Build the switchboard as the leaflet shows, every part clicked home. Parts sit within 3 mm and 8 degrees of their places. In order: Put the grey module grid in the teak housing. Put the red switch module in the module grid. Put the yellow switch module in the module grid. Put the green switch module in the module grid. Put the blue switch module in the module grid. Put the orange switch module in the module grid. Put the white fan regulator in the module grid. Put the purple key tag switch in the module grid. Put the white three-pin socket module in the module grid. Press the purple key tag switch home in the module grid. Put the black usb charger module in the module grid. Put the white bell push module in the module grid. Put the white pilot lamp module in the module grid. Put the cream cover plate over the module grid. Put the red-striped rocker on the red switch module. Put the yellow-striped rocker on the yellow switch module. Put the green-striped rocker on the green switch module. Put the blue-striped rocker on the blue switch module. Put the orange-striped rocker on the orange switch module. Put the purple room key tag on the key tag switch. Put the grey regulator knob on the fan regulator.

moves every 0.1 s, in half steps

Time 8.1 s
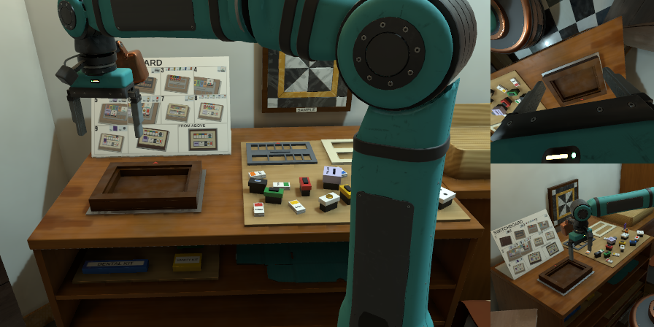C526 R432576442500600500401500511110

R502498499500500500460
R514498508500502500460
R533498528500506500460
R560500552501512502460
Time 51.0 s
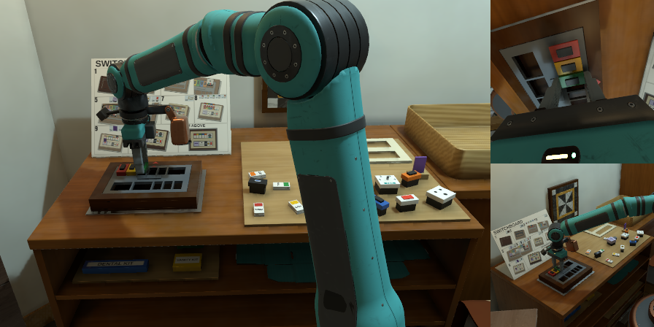C526 R432618485500600500496500600044

hold
hold
R499510498
R499502498
R499500498
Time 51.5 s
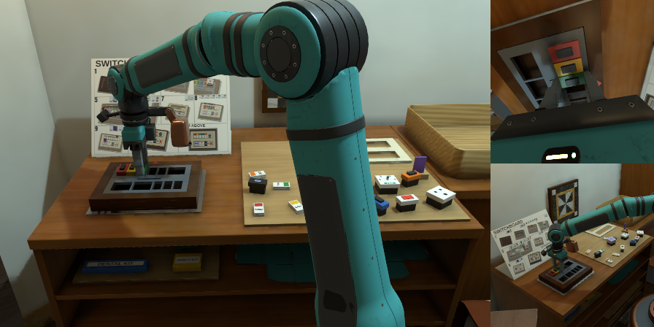C526 R432619485500600500496500600044

hold
hold
R501496497
R501492497
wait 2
R501492497500502500510
hold
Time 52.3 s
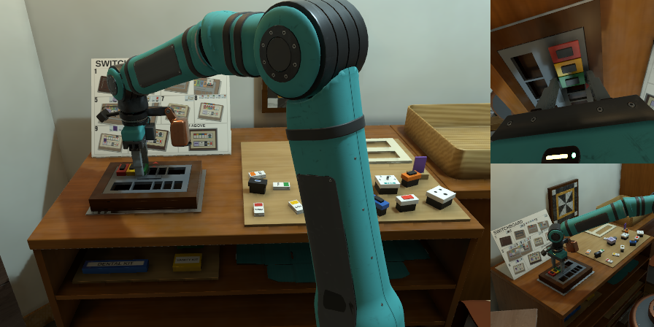C526 R432619485500600500497500600054

hold
hold
hold
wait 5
R516476496500498500500
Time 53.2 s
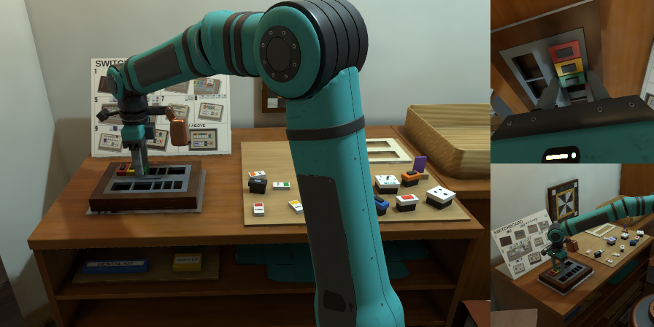C526 R432618485500600500497500600054

R532456492
R570450482501496502500
R603460471501494502503
R629478464500492500500
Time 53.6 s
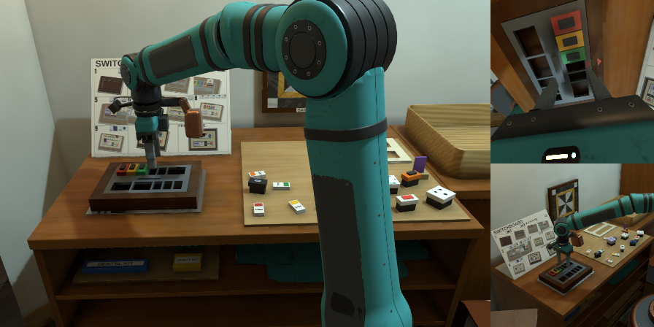C526 R444612482500600500494500600057

R639488463500490500500
R639494463500490500500
R639498463500488500500
R641498462499486498500
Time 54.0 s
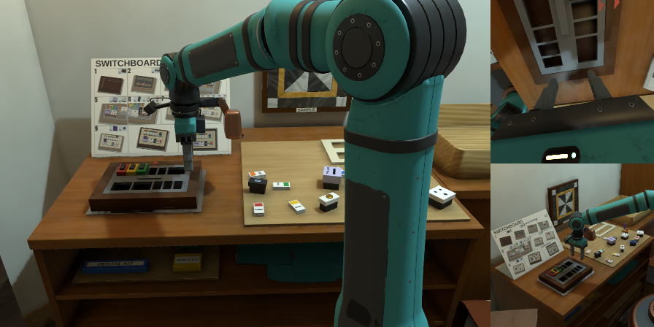C526 R467611476499600500488500599057

R641498462501484497500
R641498462501482497500
R641496462501480497500
R641496462499480498500
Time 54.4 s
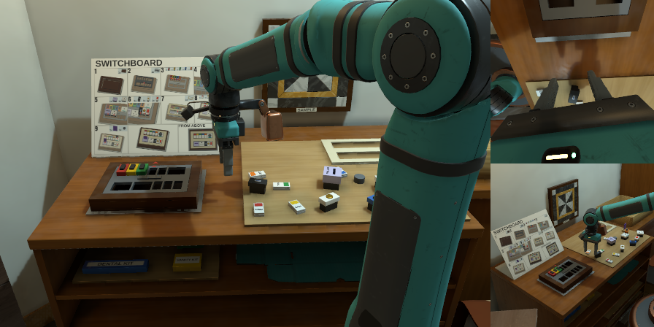C526 R490611470499600500478500597057

R641498462499478498500
R641498462499478498500
R641498462501478497500
R641498462501480497500
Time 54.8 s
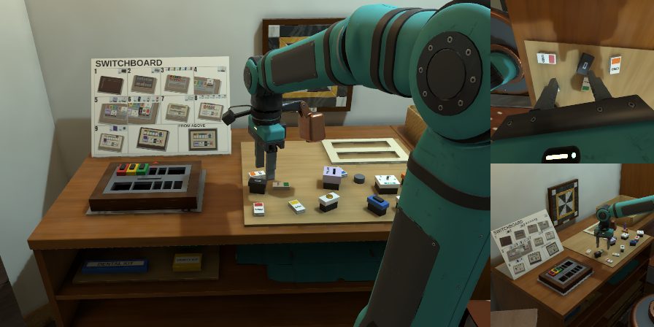C526 R514611464499600500465500594057

R639498463502480499500
R640498465502482499500
R640498465501482497500
R642496464501486497500
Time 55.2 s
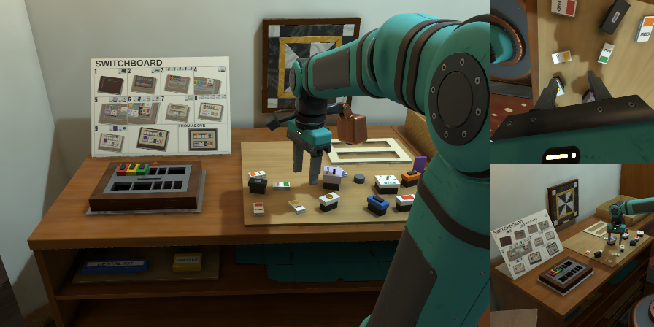C526 R537611459499600500456499590057

R641498462501486497500
R641498462501488497500
R639500463501490497500
R629504466498492496500
